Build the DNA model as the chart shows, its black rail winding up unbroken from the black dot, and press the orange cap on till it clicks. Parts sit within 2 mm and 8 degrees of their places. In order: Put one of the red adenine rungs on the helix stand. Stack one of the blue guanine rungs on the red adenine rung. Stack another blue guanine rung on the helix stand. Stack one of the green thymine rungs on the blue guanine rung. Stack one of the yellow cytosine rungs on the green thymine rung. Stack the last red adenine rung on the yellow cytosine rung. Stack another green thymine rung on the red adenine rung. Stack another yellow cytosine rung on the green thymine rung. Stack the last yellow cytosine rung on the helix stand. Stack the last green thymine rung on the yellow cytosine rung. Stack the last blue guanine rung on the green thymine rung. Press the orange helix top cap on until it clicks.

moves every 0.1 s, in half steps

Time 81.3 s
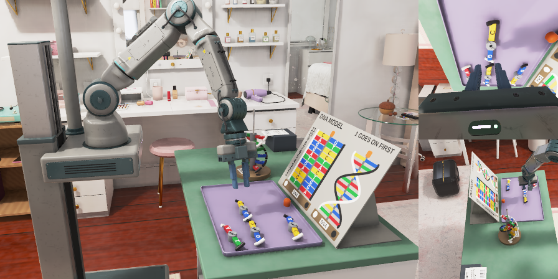C518 R523620497509595471596500529026e483498560

R526532407500520500500
R526526417499520498500
R521520437499516498500
R516514454500512500500
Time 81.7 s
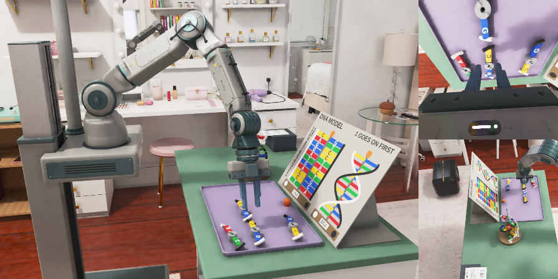C518 R528626479505595470599500515026e491509550

R510508476
R503504492
hold
hold
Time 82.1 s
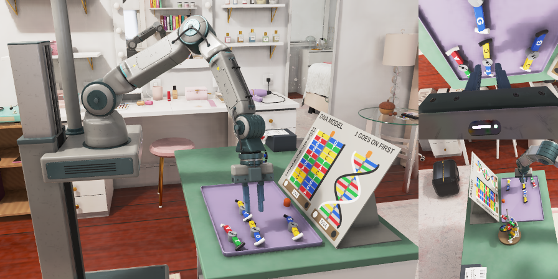C518 R530627476504595470599500512026e493511548

R497528503500502500500
R494554507
R498560505
R499548503
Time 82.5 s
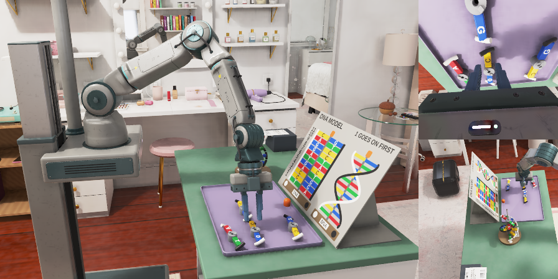C518 R529635477503595470599500511026e495516547

R500534500
R500524500
R500512500
hold
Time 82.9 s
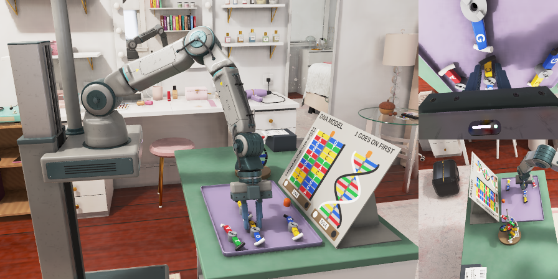C518 R529640477503595470599500511026e497519545

R500502500
R500502500499500498474
hold
R500502500
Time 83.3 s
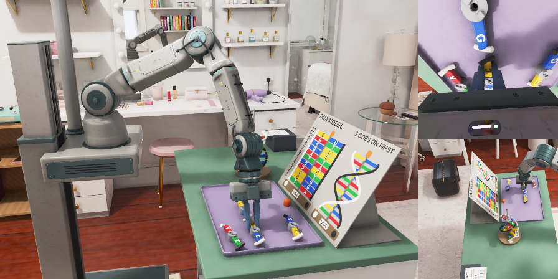C518 R529640477504595469599499511013e496519545

hold
hold
hold
R500476500
R501446502500498500500
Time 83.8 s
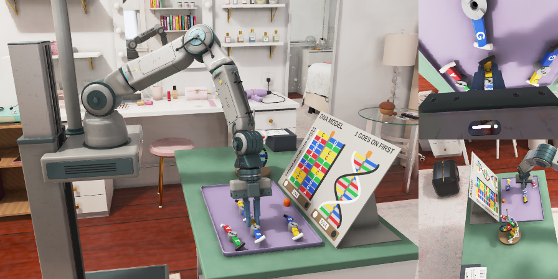C518 R529637477504595469599499512013e496517545

R500418506500490500500
R500406511499482503500
R502400521499476503500
R503402533500472500500e446424531
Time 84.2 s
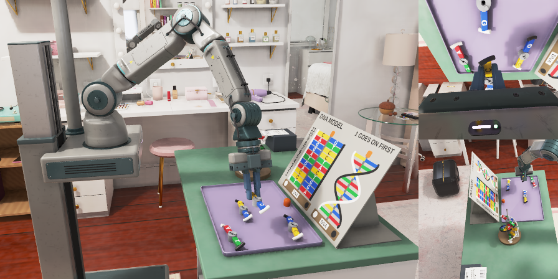C518 R530619480507595469597500523013e488503550

R503406542500470500500
R503412549500470500500
R505416559500470500500
R506420565500470500500
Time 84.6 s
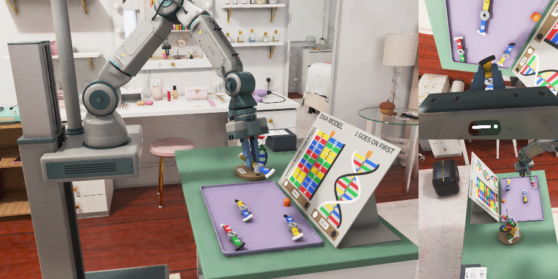C518 R531596492515595472588499547013e474488557

R506424571501470502500
R506430576501470502500
R505436580500470500500
R505438585500470500500
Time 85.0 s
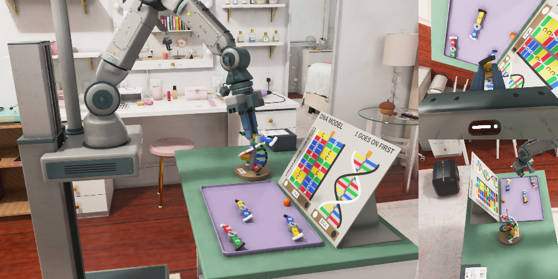C518 R532583507520595476577500564013e460478563

R507442588500470500500
R506448591500470500500
R506454593500470500500
R505456595501470502500
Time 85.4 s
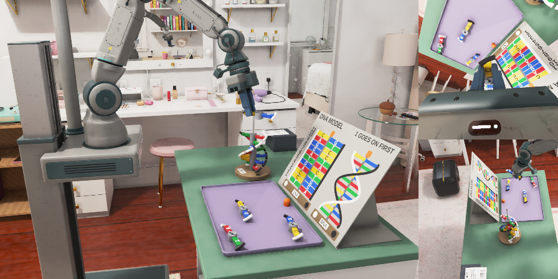C518 R533569529526595482558500581013e447472567

R507460599500470500500
R508466601500470500500
R506472602500470500500
R507476604500470500500
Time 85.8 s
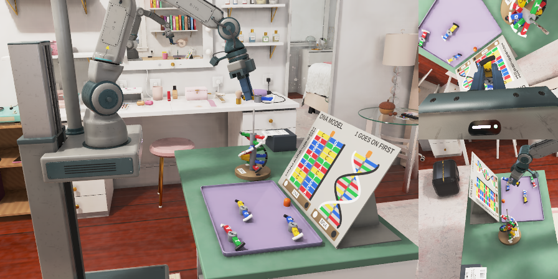C518 R535562551529595487538501592013e439469568

R507480605502470499500
R505484604503470501500
R506490597500468500500
R504496587500470500500
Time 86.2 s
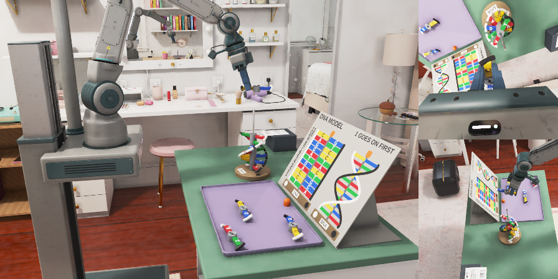C518 R536558573531595495516500599013e437469570

R503502568500474500500
R503502549502480499500
R502502525502490499500
hold
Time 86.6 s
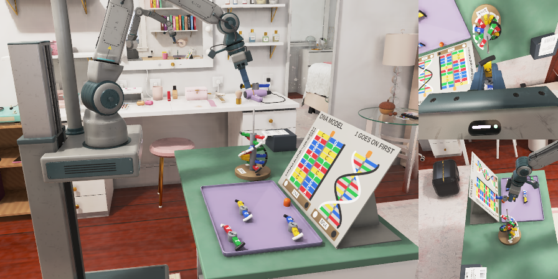C518 R537558582531595499505500600013e437469572

hold
hold
hold
R496532500e505504513
R492562501
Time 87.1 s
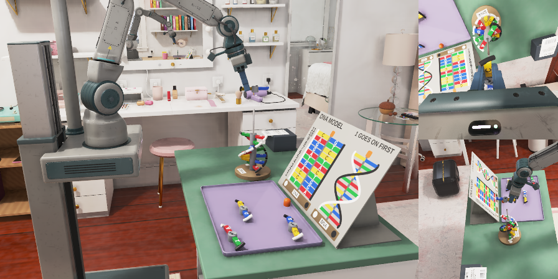C518 R536563582531595499505500600013e438470573

R495574504
R498570501
R499554498
R499538498
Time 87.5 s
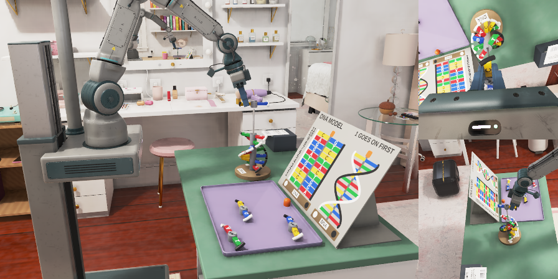C518 R536576582531595499505500600013e443472577

R500526500
R500522500
R500514500
hold
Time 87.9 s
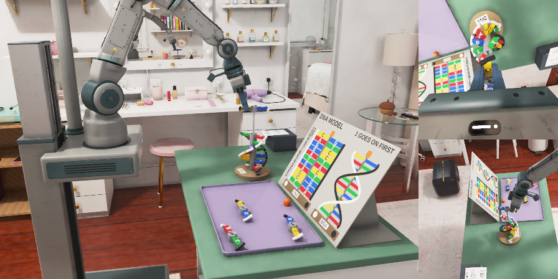C518 R536579582531595499505500600013e445473578

hold
hold
R500524500
R500550500
R500576500
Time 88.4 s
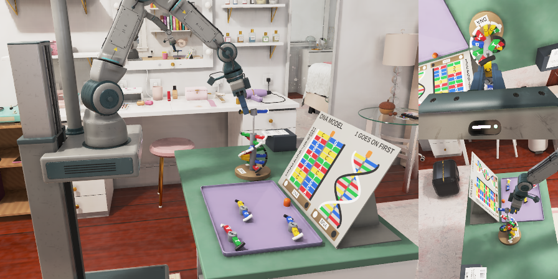C518 R536584582531595499505500600013e448474579

R500586500
R499574498
R500550500
R498528501
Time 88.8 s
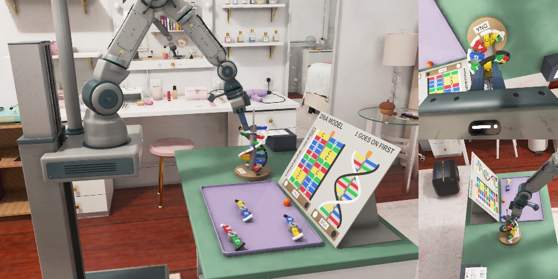C518 R536599582531595499505500600013e457480581

R500518500
R500510500
hold
hold
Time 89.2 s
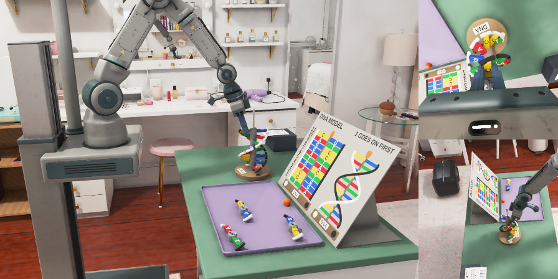C518 R536601582532595499505500600013e458480581

R500502500498500501513
hold
R500500500
hold
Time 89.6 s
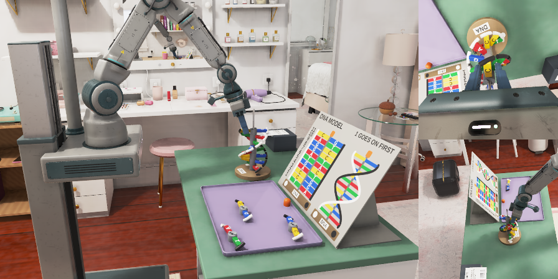C518 R536601582531595498505501600026e458480582

hold
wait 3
R500474500
R494446496502502499500
R474430479503512501500
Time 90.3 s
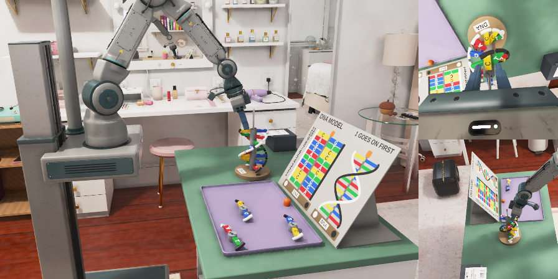C518 R535595582532595498505500600026e454478581

R457432455501524502500
R449456430498536501500
R447488410498542501500
R454514400500544500500
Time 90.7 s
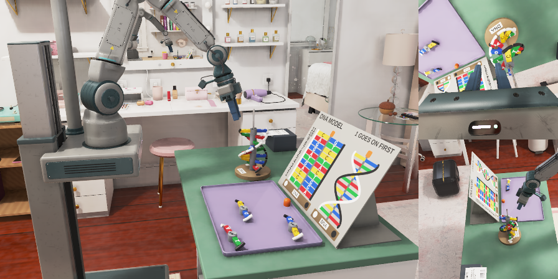C518 R525584568530595491529500596026e441471577

R461530397500544500500
R468542398501544502500
R473550401499544503500
R482556401498544501500
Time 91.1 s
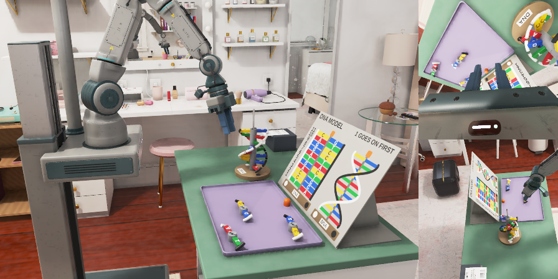C518 R517592546525595482558500581026e445472575

R488562405500544500500
R496568408500544500500
R502570412500544500500
R512574419500542500500
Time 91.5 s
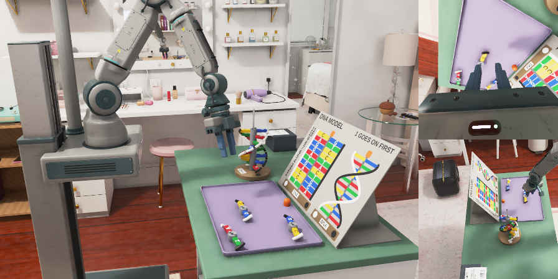C518 R516606526518595475582500558026e462481572

R518578425500542500500
R525576435498544501500
R528568449498542501500
R527552465499536498500
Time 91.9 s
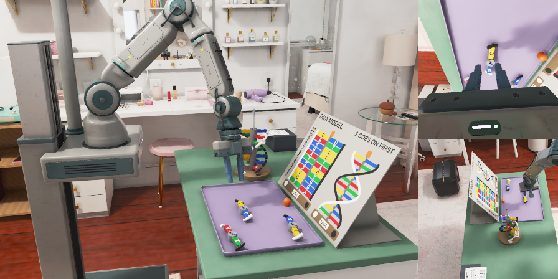C518 R521622512508595470596501529026e481496569

R520538476499528498500
R510520487499516498500
R503508497500504500500
hold
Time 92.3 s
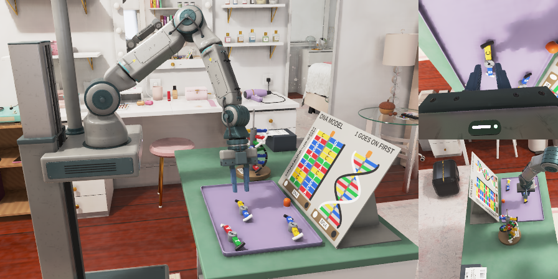C518 R524627508505595469599500515026e486503570

hold
R502528499
R502552499500498500500
R502556499
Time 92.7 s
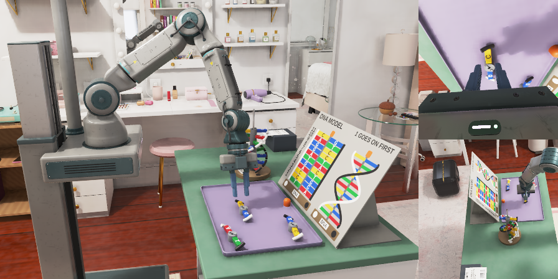C518 R524632508505595469599500516026e489506568

R502546499
R500534500
R500526500
R500514500
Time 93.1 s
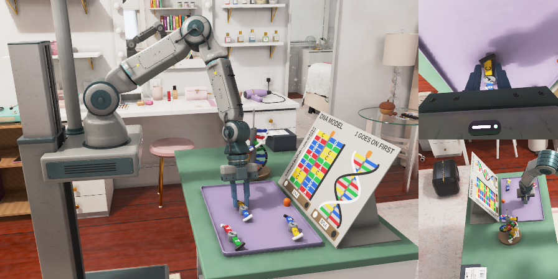C518 R524639508505595469599500517026e492511566

hold
hold
R500502500500500500474
hold
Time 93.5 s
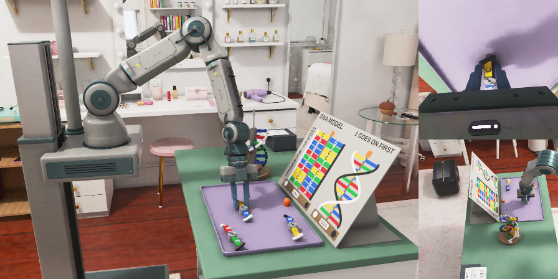C518 R524640508505595469599500517014e493511566

hold
hold
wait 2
R500474500
R500442500500496500500
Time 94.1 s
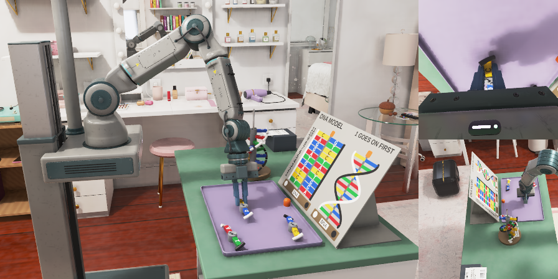C518 R524636508505595469599500517013e492510566

R500414504500484500500
R502400510500468500500
R505394517500454500500
R508394525500446500500
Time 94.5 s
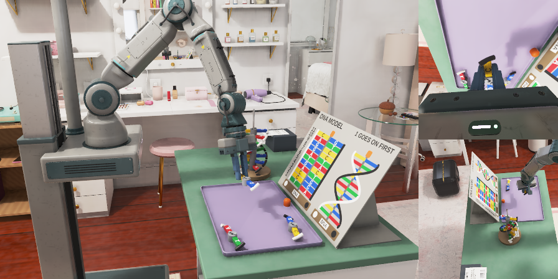C518 R525617510512595471592500538013e479493567

R510398535500444500500
R511400543500444500500e410432497
R511404552500444500500
R511406558500444500500
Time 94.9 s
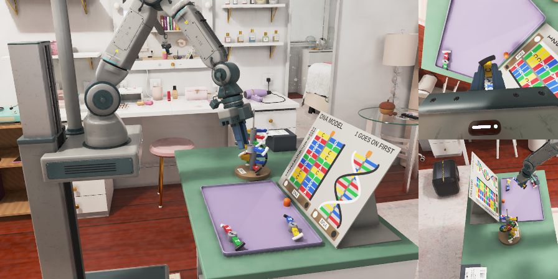C518 R527592521524595480565500576013e460478565

R514412564500444500500
R514416570500444500500
R516422580500444500500
R516428584500444500500
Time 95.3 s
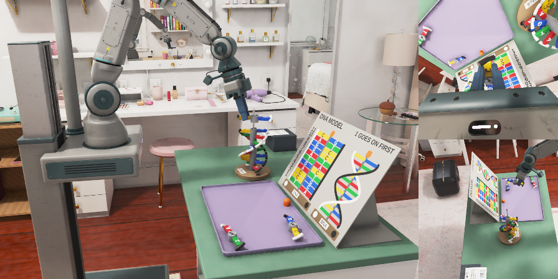C518 R531574537530595491527500596013e444470562

R518434590500444500500
R518442594500444500500
R518452601500444500500
R517460603502444499500
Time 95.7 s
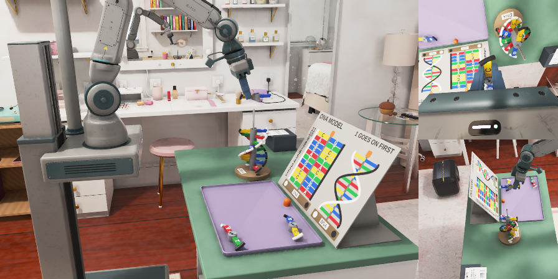C518 R535562558531595504485501599013e437468561

R516472600502442499500
R514484590500444500500
R510496572500454500500
R509502553502464499500
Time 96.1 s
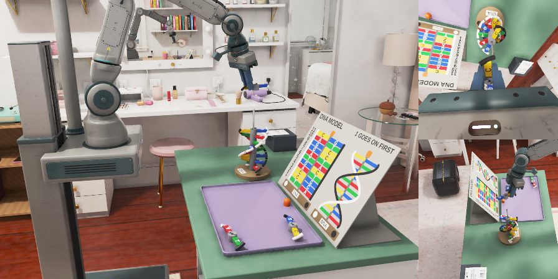C518 R537558575527595514452501588013e440469563

R505502526502480499500
R501502508
hold
hold
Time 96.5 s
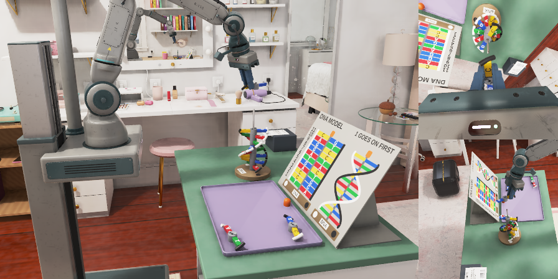C518 R538558578526595517445500583013e441469564

R495532498
R492562497
R495576498
R500570500
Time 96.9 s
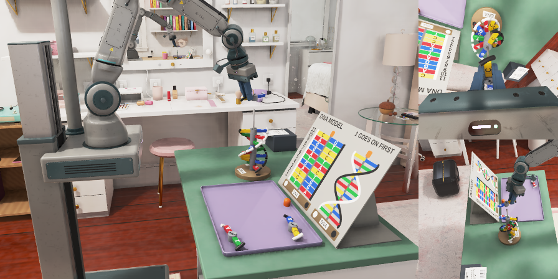C518 R537570578526595517445500583013e444471564

R500554500
R500538500
R499528498
R500522500
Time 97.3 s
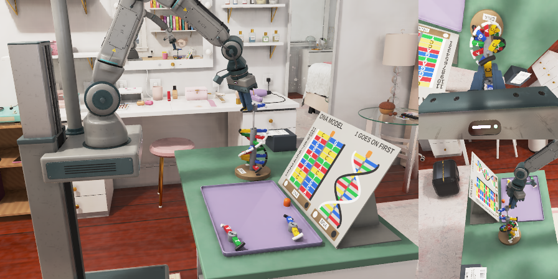C518 R537578578526595517445500583013e449472565

R500512500
hold
hold
hold
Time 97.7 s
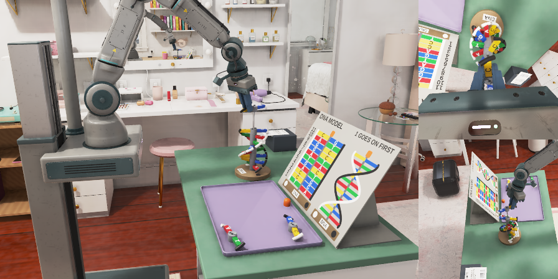C518 R537579578526595517445500583013e449473565

R500518500
R500536500
R500554500
R500562500
